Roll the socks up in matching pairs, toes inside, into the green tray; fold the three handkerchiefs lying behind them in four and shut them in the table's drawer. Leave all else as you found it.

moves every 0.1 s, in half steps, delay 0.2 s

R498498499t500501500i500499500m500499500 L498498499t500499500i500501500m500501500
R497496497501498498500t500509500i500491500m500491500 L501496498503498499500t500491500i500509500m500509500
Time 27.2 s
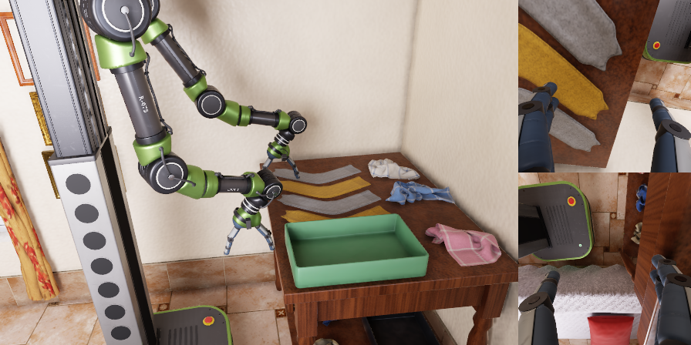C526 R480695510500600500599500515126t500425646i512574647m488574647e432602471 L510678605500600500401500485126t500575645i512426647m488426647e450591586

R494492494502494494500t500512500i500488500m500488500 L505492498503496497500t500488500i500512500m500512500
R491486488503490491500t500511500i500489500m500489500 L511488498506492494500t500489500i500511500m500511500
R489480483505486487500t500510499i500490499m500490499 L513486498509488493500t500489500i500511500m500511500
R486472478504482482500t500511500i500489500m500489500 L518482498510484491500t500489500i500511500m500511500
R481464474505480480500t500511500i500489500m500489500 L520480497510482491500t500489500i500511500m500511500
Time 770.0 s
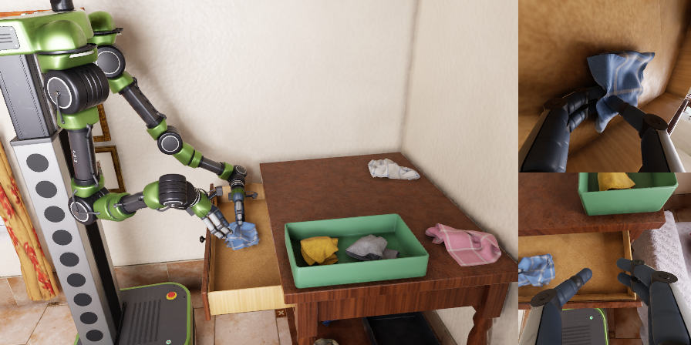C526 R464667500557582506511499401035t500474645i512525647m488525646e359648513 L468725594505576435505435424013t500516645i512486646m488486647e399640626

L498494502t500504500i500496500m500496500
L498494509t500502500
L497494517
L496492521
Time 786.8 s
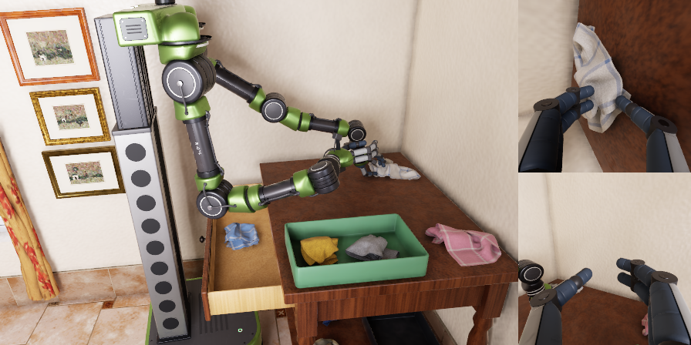C526 R579620536588486545544489411035t500474645i512525647m488525646e456649515 L619688631571563531442577475030t500524645i512477647m488477647e507610623

L478496487
L476498484
L476496482
L478498485
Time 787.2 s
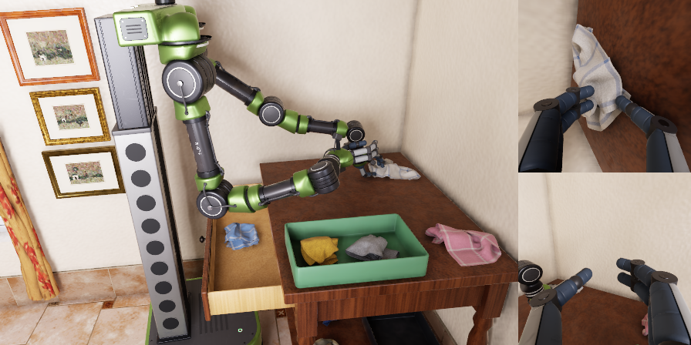C526 R579620536588486545544489411035t500474645i512525647m488525646e456649515 L617688630571563531442577475030t500524645i512477647m488477647e504614622

L480498485
hold
hold
hold
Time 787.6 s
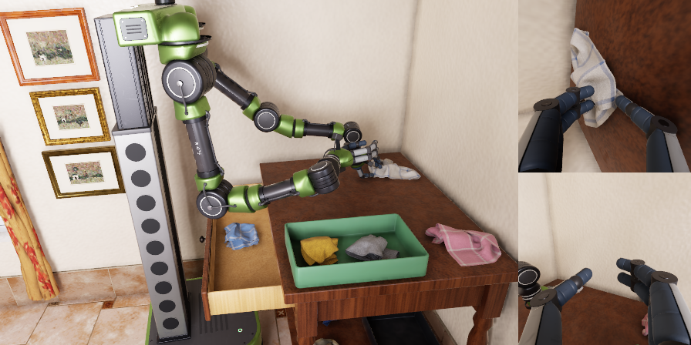C526 R579620536588486545544489411035t500474645i512525647m488525646e456649515 L614688627571563531442578475030t500524645i512477647m488477647e500619621

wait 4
L498496502
hold
hold
hold
L496498497500498500500
L495498491500496500500
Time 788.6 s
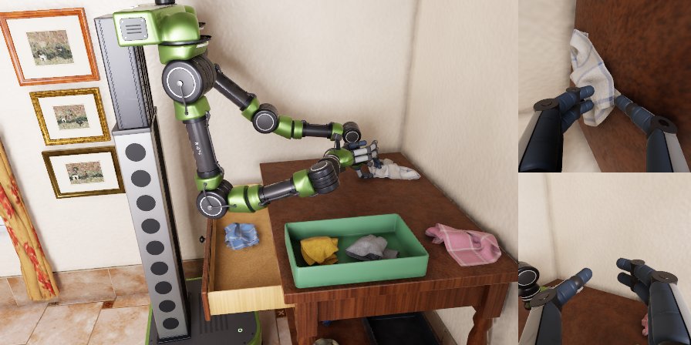C526 R579620536588486545544489411035t500474645i512525647m488525646e456649515 L613687627571563531442578475030t500524645i512477647m488477647e499620621

L496498485500492500500
L497498481500488502500
L499498480500486502500
L501500478500486502500
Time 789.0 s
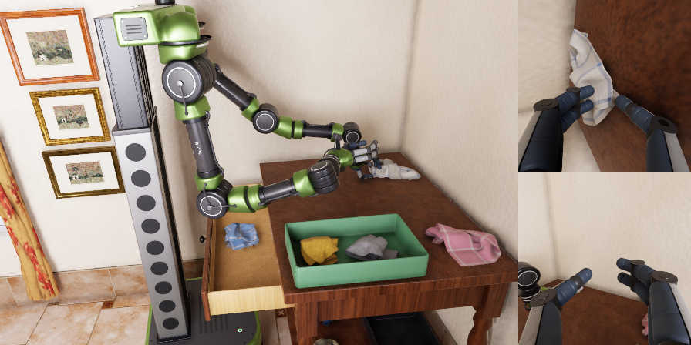C526 R579620536588486545544489411035t500474645i512525647m488525646e456649515 L613687626571563533443578474030t500524645i512477647m488477647e499620620

L503500480500486502500
L507500483500486502500
L511500483500486500500
L512498486500486500500
